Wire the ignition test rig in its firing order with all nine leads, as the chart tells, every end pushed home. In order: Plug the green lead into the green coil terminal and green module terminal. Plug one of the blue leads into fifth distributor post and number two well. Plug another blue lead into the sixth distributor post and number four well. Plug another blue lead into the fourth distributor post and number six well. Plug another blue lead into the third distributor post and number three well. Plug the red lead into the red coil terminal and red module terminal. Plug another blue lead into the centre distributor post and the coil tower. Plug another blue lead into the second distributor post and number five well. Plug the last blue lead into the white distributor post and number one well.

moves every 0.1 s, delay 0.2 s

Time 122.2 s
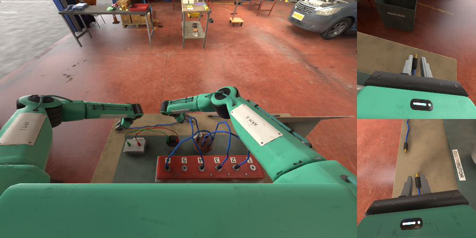C552 R523670379576564511513501401021e546582331 L394670361424564490487499599021e383578315 E500553

R502507499 L501507499
hold
R501502498 L502501499
hold
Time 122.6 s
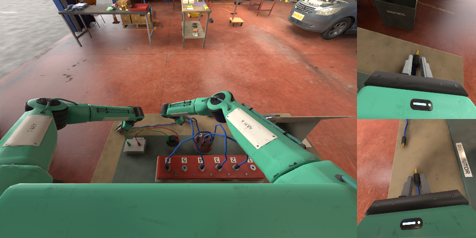C552 R523675379576564511513501401021e543585329 L394675361424564490487499599021e384581316 E500553

R501502499500500501479 L501501499500500499479
hold
R501502499
hold
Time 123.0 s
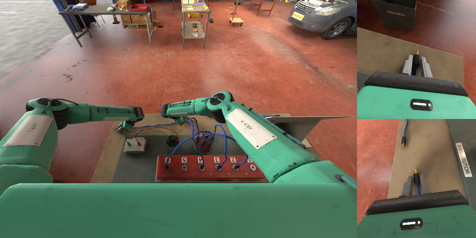C552 R523675379576564511513501401015e543586330 L394675361424564490487499599019e384582316 E500553

hold
hold
R501490499499499504500 L502488500501500497500
R501478499498499508500 L504475500501502492500e484480495
R503470498497498512500 L509465500500504487500e476472490
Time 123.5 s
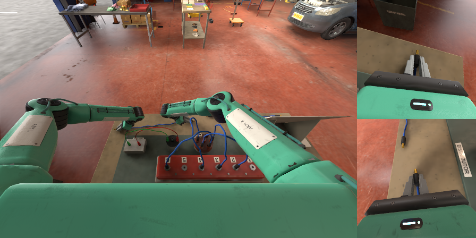C552 R523675379576564511514501401014e543586330 L394674361424564490487499599014e384581316 E500553

R504471494495497516500 L514462500499506482500e474474486
R507474493494496519500e551477506 L520461501497509480500e475475484
R508477492493495519500 L524462501496510479500e480478486
R509480491492495519500 L528463500495511479500
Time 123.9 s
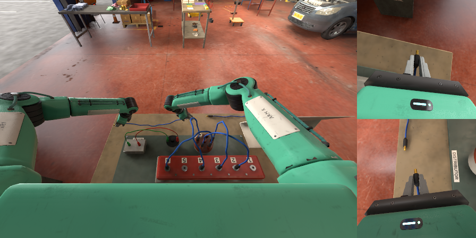C552 R524663378561579510518498402014e558573334 L398660362440580495495502600014e374571310 E500553

R509482489492495518500 L531463499494511480500
R509482487492494518500 L534463497494512481500
R509483485492493517500 L535464494494513481500
R509483484492493517500 L538464493494513482500
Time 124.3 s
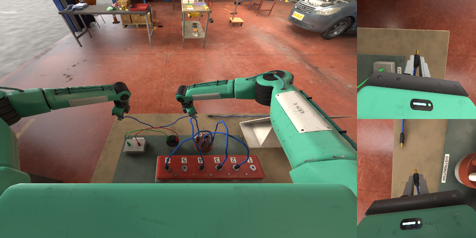C552 R527655374536593504528494404014e581566333 L411643362467594497514508599014e366562304 E500553

R507484483493493516500 L540465493493514483500e503490504
R506484481493493515500e534498486 L543466494493515484500
R506484480493492515500e532498485 L545467496493515485500
R506485479493491515500e529501485 L548467499493517485500
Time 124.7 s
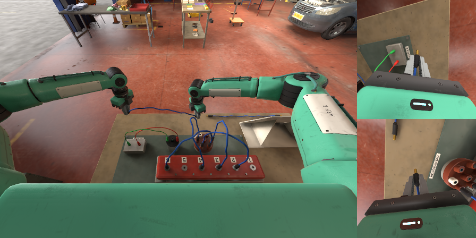C552 R530648367512599496540492409014e600564328 L428628360492599492537510592014e364557303 E500553

R506487478493490514500 L550471502493518486500
R505486477493490513500 L552474505493518488500
R505488476493490512500 L552477505492518489500
R504489474493489512500 L552483502492519489500
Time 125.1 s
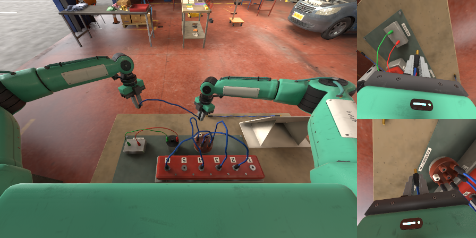C552 R533642358491599486555493417014e614564321 L449615360510598481562509578014e371555310 E500553

R504489474493488512500 L551490498493520490500e541506526
R504490473493488511500 L546499488493520491500e537508521
R503491473493489510500 L540507478492521492500
R502492474493489509500e509503492 L533518466491520493500
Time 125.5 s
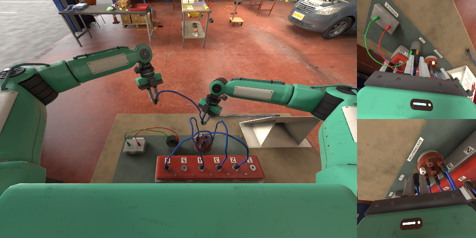C552 R534637347477593473569496428014e623566314 L471608361517592466584505554014e387557321 E500553

R502494474492489509500 L527526457491519494500
R502497476492490508500 L521531453491518495500
R503501479493492506500 L515533455492516497500e514524502
R502505484494493505500 L510532462493513498500
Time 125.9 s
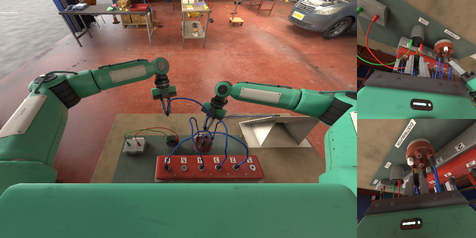C552 R535635336470586458581499441014e628568310 L486618346512585449597502526014e398565327 E500553

R501507488495494504500 L506529470494510499500
R500511492495496503500 L502527478495508499500
R499513495496497502500 L500522487496506499500
R499508497 L500512493498503500500
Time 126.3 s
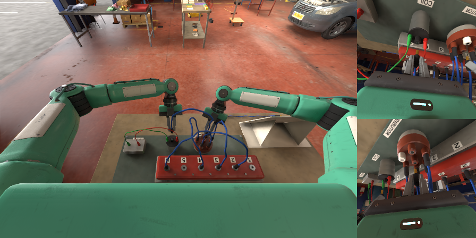C552 R536637330469579447586500450014e629572308 L490632330504579439600501507014e404576327 E500553

R499502498
hold
R500499499500500500500
hold
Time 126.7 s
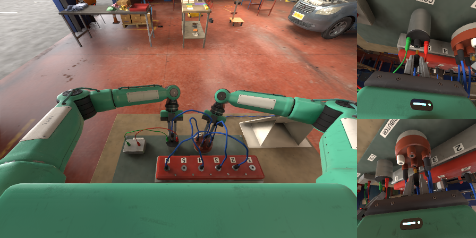C552 R536641329469577445587500452014e628575308 L490637328501577436600501503014e406580327 E500553

hold
R499499499
R498499499 L498499499
hold
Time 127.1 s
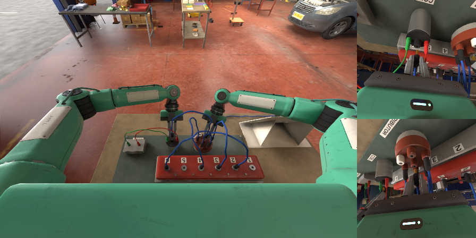C552 R537641329469577444587500452014e628575308 L490637328501577436600501503014e406580327 E500553

L498500499
R499499499
hold
hold
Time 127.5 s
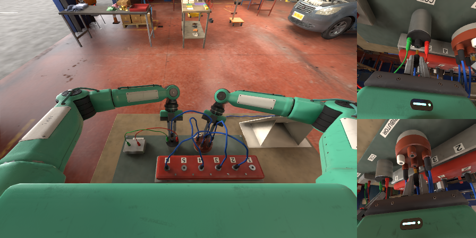C552 R536641329469577445587500452014e628575309 L490637328501577436600501503014e405580327 E500553

R499503499 L499503499
R498507498 L499507500
R499509498 L499509499
R499509499 L499509499e502502500
R499508499 L500508499
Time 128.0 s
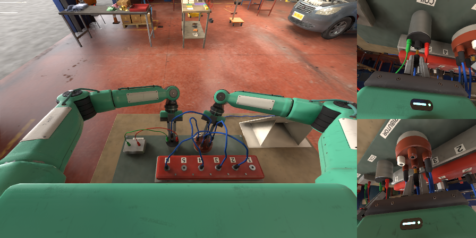C552 R536642329469577445587500452014e627576309 L490639329501577436600501503014e406581326 E500553

R499510499 L500509499
R499510499
hold
L500503500500500499500
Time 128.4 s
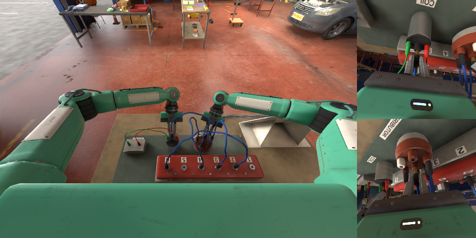C552 R536644330469577444588500452014e627578310 L490641330501577436600501503014e407582328 E500553

hold
hold
L500498499
R499500499 L500499499
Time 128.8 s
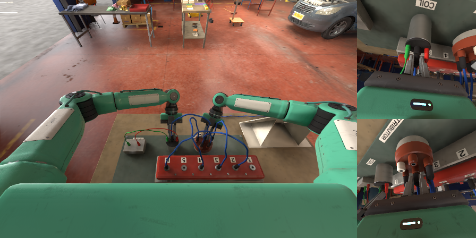C552 R536647329469577444588500452014e627578309 L490643328501577436600500503014e406583326 E500553

R499504499e498500502 L500503499
R499508498e497502502 L500507499
R499511498e497505501 L500510499
R499513498e497506501 L500513499
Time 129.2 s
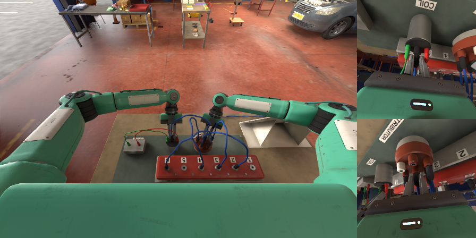C552 R536647329469577444588500452014e627578309 L490643328501577436600500503014e406583326 E500553

hold
hold
R499513498
hold
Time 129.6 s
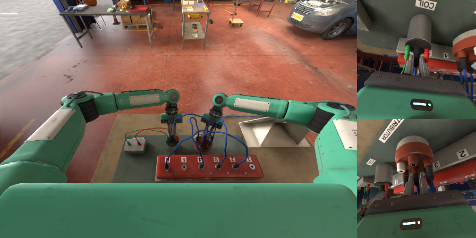C552 R536648331469577444588500452014e626579311 L490644330502576436600500503014e407584328 E500553

R499510498 L500510499
R499503499 L500503499
R499498499 L500498499
hold
L500497499
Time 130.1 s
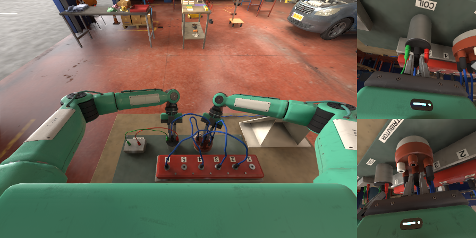C552 R536647330469577444588500452014e626578311 L490643330501577436600500502014e407583327 E500553

hold
hold
hold
R499498499500500500510 L500497499501500500510
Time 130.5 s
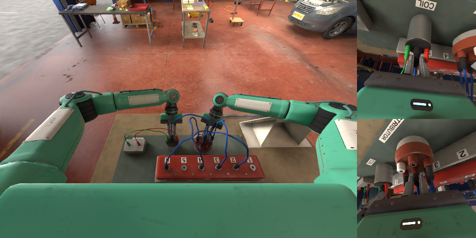C552 R536647329469577444588500452014e627578309 L490643328502577436600500503014e406583326 E500553

R499498499500500500508 L500497499500500500508
R500498499 L499498499
hold
R500499500 L499499500
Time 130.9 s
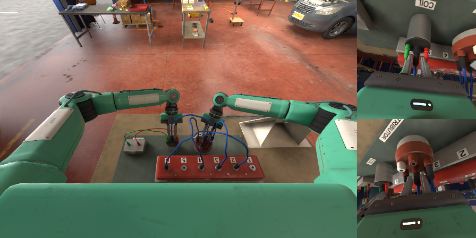C552 R536647329469577444588501452022e627578309 L490643328502577436600500503022e406583326 E500553

R504489507501501500500 L498489508501500500500
R509478515501501499500 L497477517502499500500e502484505
R514474520503504497500 L488466521505495500500e490475503
R516476522505507495500 L477460521510491501500
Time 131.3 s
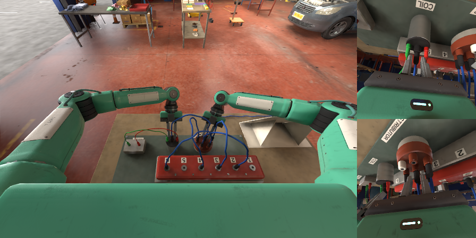C552 R537643331468577445587501451022e627577309 L489639331502577437600500503022e406582326 E500553

R515480521507510493500 L465457517514488502500
R514485518508512491500 L457459511516486503500
R513489515508513490500e506483497 L452462506517484504500e447468474
R511492513508513489500 L451468500517483506500e450469470
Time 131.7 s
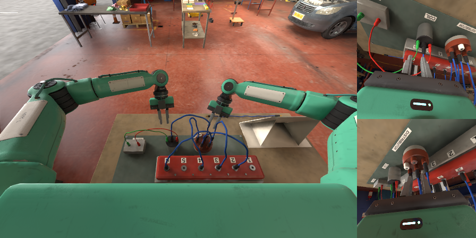C552 R544634341469584456580498440022e631570307 L478622339508587451598501518022e394570324 E500553

R508495511508513488500 L449473495516482507500
R504497507507512488500 L450480490515483508500
R500498505507511488500 L454487487514484508500
R498500502506509489500 L461493486511486508500
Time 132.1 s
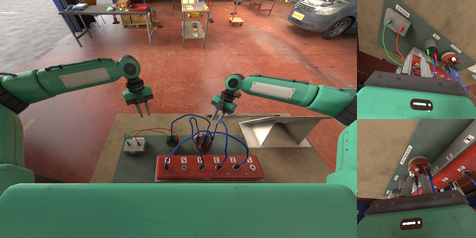C552 R549631347477593472566494425022e634563306 L456609339509597478590501544022e372556311 E500553

R499500500504505494500 L476497491506492505500
R500500499501502498500 L493499497502498502500
hold
hold
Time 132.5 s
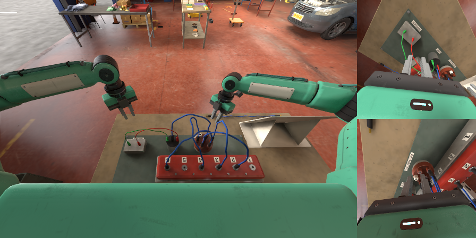C552 R549630349486597481556492418022e633560308 L443606335503600493581501558022e359553297 E500553

hold
hold
R500499498
R501499498 L500499498
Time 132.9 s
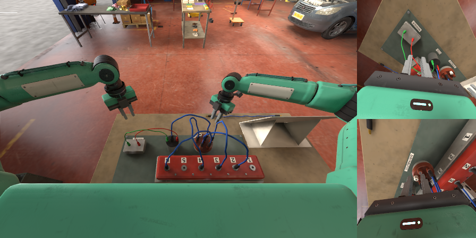C552 R549631348486597481556491418022e632560308 L443606335503600493581502558022e359553297 E500553

hold
hold
hold
hold
B496497500
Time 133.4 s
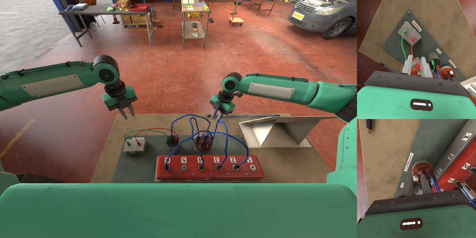C552 R549631348486597481556491418022e632560307 L443606335503600493581502558022e359553297 E500553

B488492500
B479485500
L503497494 B471479500
B464474500
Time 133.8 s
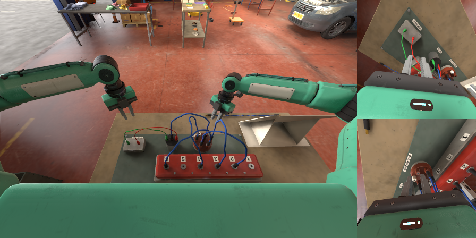C553 R549631347487597480556491418022e633560307 L443606334503600492581502558022e359553296 E500553

B457470500
B452466501
B449464501
B447462500
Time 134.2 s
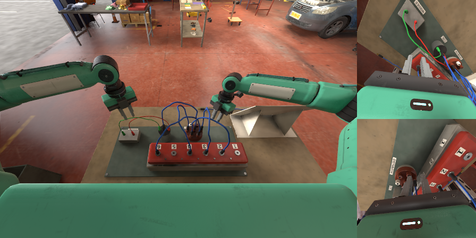C552 R549631348486597481556491418022e633560307 L443606334503600493581502558022e359553296 E500553

B447462500
B448463500
B451466500
B456469500
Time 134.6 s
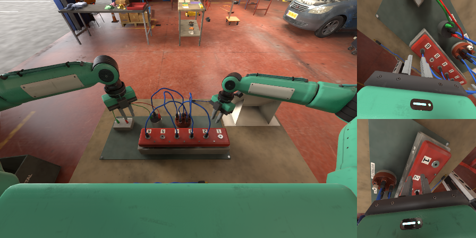C552 R549631348486597481556492418022e630560310 L443606334503600493581502558022e356553300 E500553

B462473500
B468477500
B476483500
B484489500
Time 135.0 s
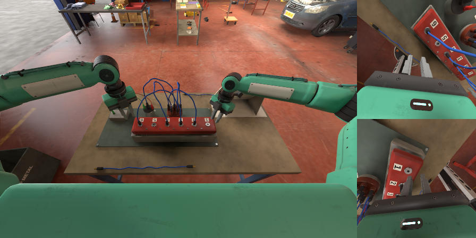C552 R549631349486597481556492418022e631560310 L443606335503600493581502558022e357553300 E500553

B493495500
hold
hold
hold
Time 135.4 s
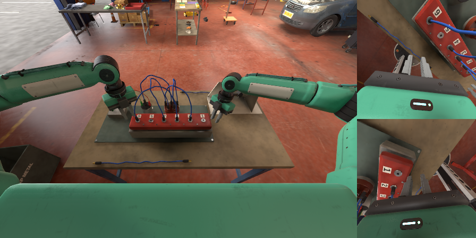C552 R549631349486597481556492418022e631560309 L443606335502600493581502558022e358553298 E500553

hold
R501498496
hold
hold
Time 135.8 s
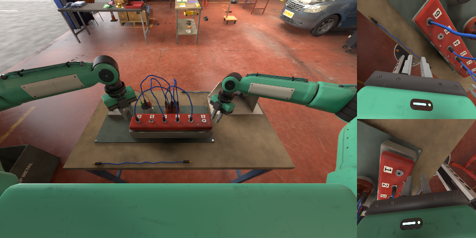C552 R549631348486597481556491418022e633560307 L443606334503600493581502558022e359553297 E500553

hold
hold
R498501494502503496500 L486501490504495503500
R495503490505507491500 L472503482508489507500
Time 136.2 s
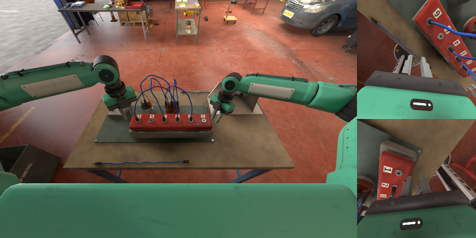C552 R549631348486597480556491418022e632560307 L443606334503600493581502558022e359553297 E500553

R489504488506508487500 L463508479510486510500
R483506487506509485500 L460514481511484511500
R479510484507509484500 L460521483510483512500
R476513481507508483500 L463526485509483513500
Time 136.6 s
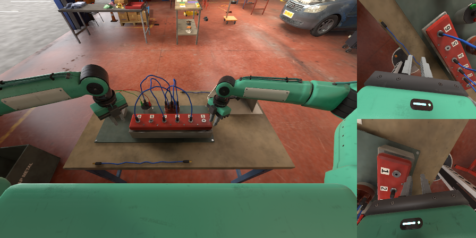C552 R545633345499599488546490412022e629559311 L430609328491600505570503571022e352553288 E500553

R474515478506508482500 L465531485508484514500
R472516474506508482500 L465534484508484514500
R470517470507507482500e436509530 L466537482508483515500e499512495
R469519468507507481522e429513526 L466539480507483515522
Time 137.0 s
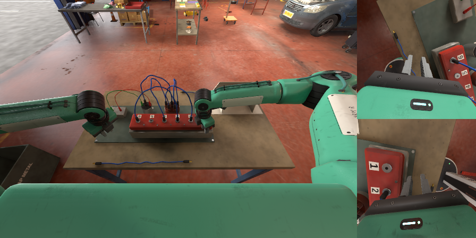C552 R534639336524597497531489406022e612559323 L414622321470594513549504587022e347558278 E500553

R469520466507507481500 L466540480506484515500
R470521465507507481500e419517513 L466540478506485516500
R473522465507508481500e417509507 L468539476505485516500
R477522467507507483500e421504500 L469537477504486515500
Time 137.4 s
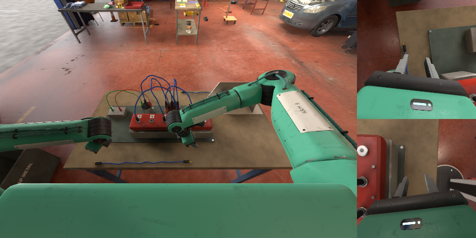C552 R520648321551586503518492402044e582565334 L398640313446583511524503597044e346564275 E500553

R483522473506506486500e437512494 L474534480503488513500
R490521480504505488500e457521491 L480530484502490510500
R497520487502504491500 L486524490501492508500
R501517492501503495500 L492519494501495506500
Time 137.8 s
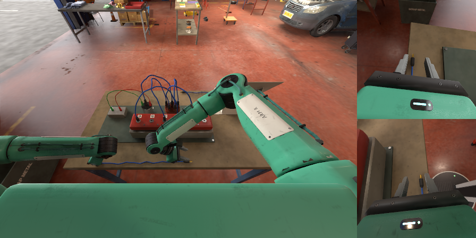C552 R511658309571570504507499400044e549570334 L386656304428570503504500600044e349573276 E500553

R502510496501502498500 L496511496
L499503498500499501500
R501500499500500500500
hold
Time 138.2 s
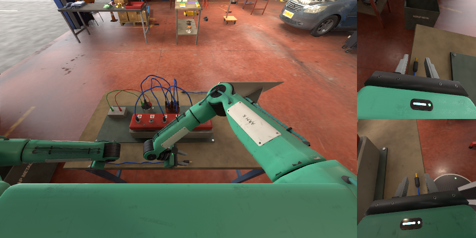C552 R511664306576565502503501400044e541577331 L381664301423564498497499600044e351578278 E500553

R501499499
hold
R502499500 L502498500
R503499500 L503498500
hold
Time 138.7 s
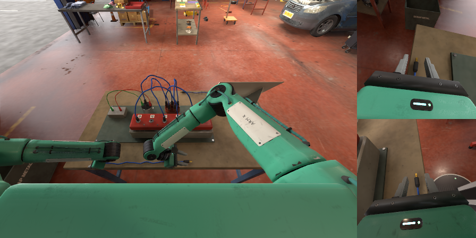C552 R511664306576565502503500400044e541577331 L382664302423564498496499600044e351578278 E500553

hold
L501499499
hold
R501503500500500500477 L501502500500500500477
R503513502 L503512502
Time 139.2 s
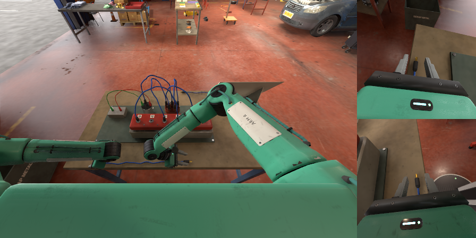C552 R511664306576565502503500400044e542577332 L382664302423564498497499600044e351578279 E500553

R505521502 L504521503500501500500
R503521501 L503520502
R501517499 L502516500
R501513498 L501512498
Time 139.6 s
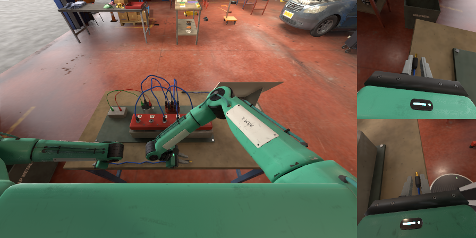C552 R512671307577564502503500400021e542581331 L383670303423564498497499600021e353581281 E500553

R501509499 L501509498
R501504500
hold
hold
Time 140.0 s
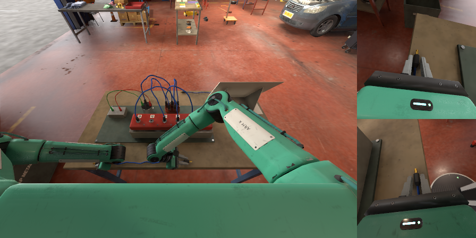C552 R512676307577564502503500400021e541585330 L383675303423564498497499600021e355585283 E500553

R501501499500500501479 L501502500500500499479
hold
hold
R501501499500500500500
